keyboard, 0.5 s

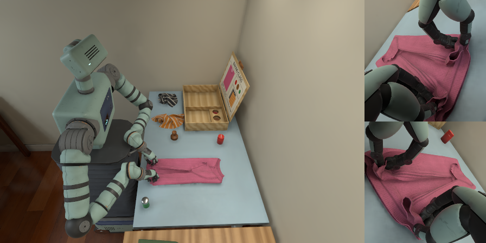R -149 1029 593, 0 100 0, 91 0 41, 2, tips 14 34 102, 17 48 104, 3 50 103. L -163 1028 703, 0 100 -1, -95 0 30, 1, tips 13 -34 102, 17 -47 104, 3 -50 103. Base. Camera 1042, 1 70 72, 100 -2 0

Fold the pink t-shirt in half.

R> d3 r1 w1 x2 thumb 1 13 -7 index -1 -9 -4 middle 0 -5 -1 L> d3 x1 thumb 1 -15 -7 index 0 9 -4 middle 1 7 -1
